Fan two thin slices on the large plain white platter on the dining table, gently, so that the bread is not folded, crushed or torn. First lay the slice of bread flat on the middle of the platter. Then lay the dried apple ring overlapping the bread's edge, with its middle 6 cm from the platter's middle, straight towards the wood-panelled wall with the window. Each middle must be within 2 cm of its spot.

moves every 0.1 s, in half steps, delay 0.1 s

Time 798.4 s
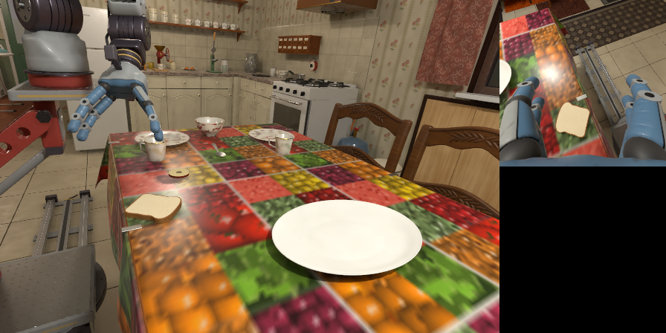C522 R434536389509574433401503489126t518426647i518574647m482574647r482426647e417397437

hold
R501504502501496502500t500504500i500496500m500496500r500504500
R505510505505490505500t500507500i500493500m500493500r500507500
R508520508510478511500t500510500i500490500m500490500r500510500
R513532514515466514500t500503501i500495502m500495502r500505502
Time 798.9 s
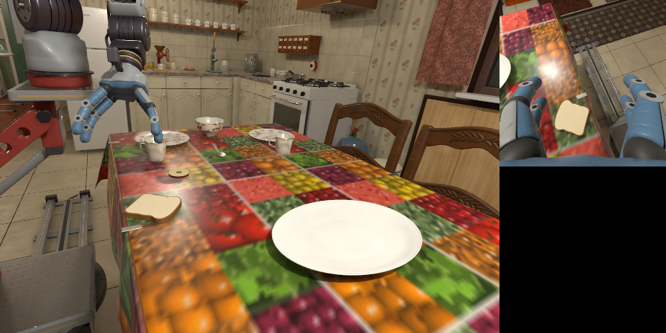C522 R435539390511576437402499481118t518433647i518567647m482567647r482433647e417398436

R516540517516458517500t500514503i500478504m500478504r500522504
R518542519516452517500t500498499i500499499m500499499r500501499
R518544519517450515500t500500499
R518544519515450512500t500497499i500507498m500507498r500493498
